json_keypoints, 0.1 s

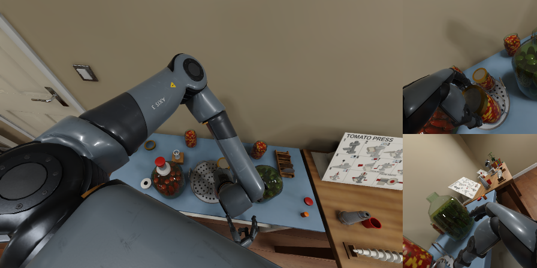R 272 -94 80, 91 35 -22, 36 -93 0, 96, tips 17 -12 122, 29 104 124, 6 105 125, -13 40 67. L 341 32 210, 1 -1 -100, -84 -55 -1, 65, tips 15 -4 124, 27 -85 125, 6 -84 125, -14 -43 57. Base. Head 25 53. Camera 119 31 835, 54 25 -80, 42 -91 0
{"right": {"points": [163.1, -136.0, 106.3, 251.6, -39.7, 80.5, 293.3, -147.9, 80.3], "thumb": [16.8, -11.5, 122.3], "index": [28.9, 104.2, 123.7], "middle": [5.6, 105.4, 124.7], "ring": [-13.1, 40.3, 66.6]}, "left": {"points": [339.7, 32.8, 329.9, 305.7, 9.0, 209.6, 376.7, 55.3, 210.3], "thumb": [15.0, -3.5, 123.8], "index": [27.1, -85.4, 124.9], "middle": [5.6, -84.3, 124.7], "ring": [-13.6, -42.8, 56.5]}, "base": [0.0, 0.0, 0.000], "head": [0.435, 0.926]}

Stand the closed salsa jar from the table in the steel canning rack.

{"right": {"points": [162.3, -136.2, 106.6, 250.8, -39.9, 80.8, 292.5, -148.1, 80.6], "thumb": [17.1, -11.7, 122.1], "index": [29.0, 104.3, 123.7], "middle": [5.6, 105.5, 124.8], "ring": [-13.3, 40.3, 65.8]}, "left": {"points": [349.5, 78.1, 337.6, 327.0, 52.8, 217.3, 375.4, 102.9, 217.9], "thumb": [20.0, -40.6, 118.8], "index": [25.2, -66.1, 123.0], "middle": [5.6, -64.6, 119.7], "ring": [-13.4, -42.8, 56.4]}, "base": [0.0, 0.0, -0.001]}
